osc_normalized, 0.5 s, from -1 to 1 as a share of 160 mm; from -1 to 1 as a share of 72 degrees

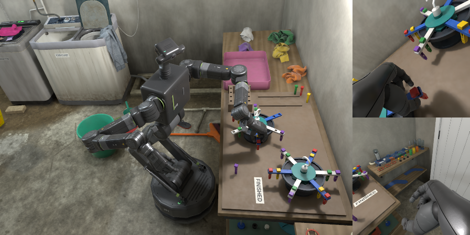R 302 -438 270, 44 48 -76, 75 -66 1, 23, tips 14 20 124, 15 74 125, 7 43 74, -10 41 66, -21 40 60. L 567 6 132, 0 1 -100, -92 -39 -1, 17, tips 15 -25 125, 15 -70 126, 6 -44 70, -10 -41 62, -21 -39 56. Base. Camera 862 -1132 1352, -44 61 -66, 86 50 -12

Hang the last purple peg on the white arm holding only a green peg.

[0.000, 0.000, 0.000, 0.000, 0.000, 0.000, 0.51, 0.000, 0.000, 0.000, 0.000, 0.000, 0.000, 0.000, 0.000, 0.000, 0.000, 0.000, 0.000, 0.000, 0.000, 0.000, 0.001, 0.000, 0.117, 0.000, 0.000, 0.000, 0.65, 0.000, 0.000, 0.000, 0.000, 0.000, 0.000, 0.000, 0.002, 0.006, 0.000, 0.001, 0.020, -0.003, -0.001, 0.010, 0.000, 0.000, 0.000]
